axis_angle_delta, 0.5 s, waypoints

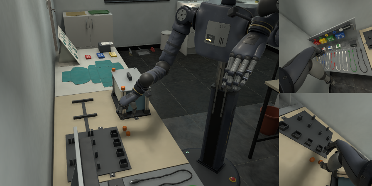R 556 -204 911, -1 0 -100, 85 -53 0, 33, tips 15 23 124, 24 71 125, 6 71 125, -10 41 66, -22 39 60. L 599 330 1325, 0 0 -100, -100 0 0, 96, tips 15 12 123, 21 -106 124, 4 -106 125, -13 -107 122, -28 -104 102. Base. Camera 1279 595 1638, -63 -62 -48, -70 71 1

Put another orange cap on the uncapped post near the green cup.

right position: 0.9 1.3 -6.5; rotation: 0.14 -0.13 0.98 2.5; thumb: 0.0 0.0 0.0; index: 0.0 0.0 0.0; middle: 0.0 0.0 0.0; little: 0.0 0.0 0.0
left position: 0.0 0.0 0.0
base: 0.0 0.0 0.0
